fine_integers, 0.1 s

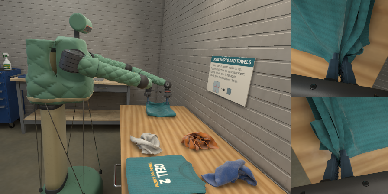R 710 388 856, 0 -24 -97, -2 -97 24, 7. L 923 379 857, 0 -24 -97, 2 97 -24, 7. Base. Camera 376 -1421 1387, 16 96 -24, 99 -15 7
70978,38777,85629,28969,-274,89,675,92303,37901,85730,-334,-31175,3829,650,0,0,0

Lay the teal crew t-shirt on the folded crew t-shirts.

70972,38510,87559,28951,-281,44,701,92349,37491,87635,-342,-31159,3845,758,-3,-3,1
